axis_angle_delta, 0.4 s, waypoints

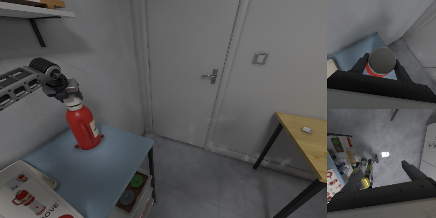R 345 -397 529, 0 0 -100, 0 -100 0, 110. L 521 605 299, 47 39 -79, 64 -77 0, 69. Base. Head 16 31. Camera 126 25 565, 82 24 -52, 28 -96 0

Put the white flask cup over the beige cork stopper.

left position: 0.0 0.0 -2.3; gripper: 5.9
base: 0.0 0.0 0.0
